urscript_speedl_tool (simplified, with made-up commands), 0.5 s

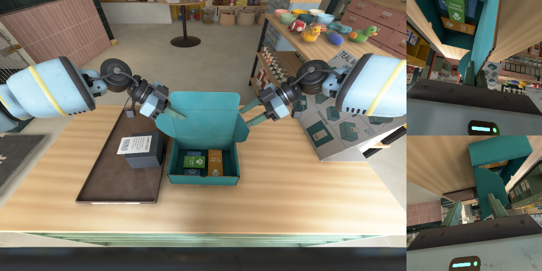R 142 358 376, -73 68 -1, 2 0 -100, 60. L -70 344 369, 76 65 -1, 2 -1 100, 3. Base. Head 0 50. Camera 540, 0 77 64, 100 0 0

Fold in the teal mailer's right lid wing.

right: speedl(in_tool([-0.062, 0.016, 0.075, 0.00, -0.27, 0.00]), a=5)
right: rq_move(115)
left: speedl(in_tool([0.000, 0.000, 0.000, 0.00, 0.00, 0.00]), a=5)
left: rq_move(255)
set_base([0.000, 0.000, 0.000])
set_head([0.00, 0.00])
